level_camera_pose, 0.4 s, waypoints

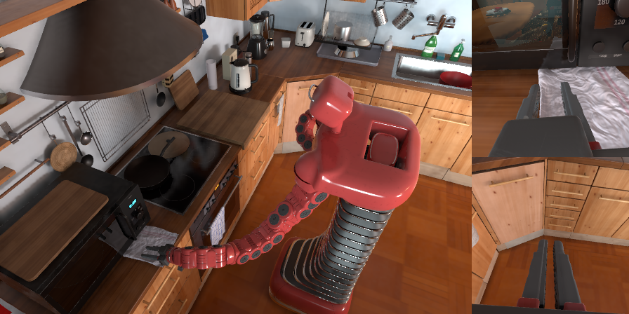R 604 1158 1714, 30 59 75, 93 0 -37, 8. L -432 1250 706, -89 34 30, 32 0 95, 28. Camera 2206, -2 69 72, 100 3 0
R651789679530559575593500463008 L392812427411534530532500595028

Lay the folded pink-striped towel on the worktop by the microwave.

R651789679530559575593500463009 L418803430422556527532500595028
